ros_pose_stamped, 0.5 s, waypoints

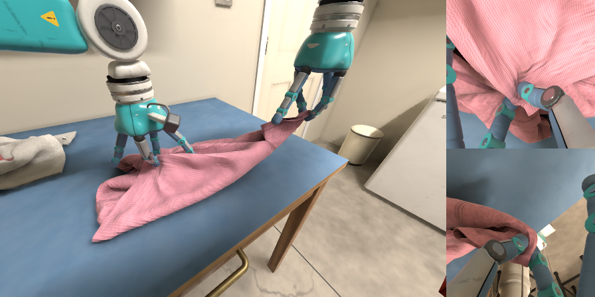R 330 -324 138, 1 0 -100, -100 -7 -1, 0, tips 0 1 123, 75 0 122, 0 10 126, -83 0 119. L 437 -35 50, 0 -1 -100, -94 34 0, 0, tips 0 5 124, 78 0 121, 0 -9 126, -80 0 120. Base. Head -29 34. Camera 154 -42 246, 72 -39 -57, -48 -88 0
right_pose: {position: {x: 0.3303, y: -0.3237, z: 0.1378}, orientation: {x: -0.733, y: 0.680, z: -0.004, w: 0.004}}
right_gripper: {position: 0.0000}
right_thumb: {thumb_x: 0.0000, thumb_y: 0.0008, thumb_z: 0.1228}
right_index: {index_x: 0.0751, index_y: 0.0000, index_z: 0.1222}
right_middle: {middle_x: 0.0000, middle_y: 0.0103, middle_z: 0.1262}
right_ring: {ring_x: -0.0829, ring_y: 0.0000, ring_z: 0.1189}
left_pose: {position: {x: 0.4367, y: -0.0349, z: 0.0499}, orientation: {x: 0.576, y: -0.817, z: 0.001, w: 0.003}}
left_gripper: {position: 0.0001}
left_thumb: {thumb_x: 0.0000, thumb_y: 0.0047, thumb_z: 0.1239}
left_index: {index_x: 0.0775, index_y: 0.0000, index_z: 0.1213}
left_middle: {middle_x: 0.0000, middle_y: -0.0088, middle_z: 0.1265}
left_ring: {ring_x: -0.0804, ring_y: 0.0000, ring_z: 0.1203}
base: {forward: 0.0000, left: 0.0000, turn_left: 0.000}
head: {pan: -0.499, tilt: 0.601}

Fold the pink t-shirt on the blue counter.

right_pose: {position: {x: 0.3302, y: -0.3237, z: 0.1380}, orientation: {x: -0.733, y: 0.681, z: -0.004, w: 0.004}}
right_thumb: {thumb_x: 0.0000, thumb_y: 0.0276, thumb_z: 0.0996}
right_index: {index_x: 0.0750, index_y: 0.0000, index_z: 0.1223}
right_middle: {middle_x: 0.0000, middle_y: -0.0320, middle_z: 0.0856}
right_ring: {ring_x: -0.0849, ring_y: 0.0000, ring_z: 0.1172}
left_pose: {position: {x: 0.4379, y: -0.0312, z: 0.0838}, orientation: {x: 0.576, y: -0.817, z: 0.000, w: 0.003}}
left_gripper: {position: 0.0000}
left_thumb: {thumb_x: 0.0000, thumb_y: -0.0242, thumb_z: 0.1009}
left_index: {index_x: 0.0767, index_y: 0.0000, index_z: 0.1217}
left_middle: {middle_x: 0.0000, middle_y: 0.0334, middle_z: 0.0855}
left_ring: {ring_x: -0.0843, ring_y: 0.0000, ring_z: 0.1172}
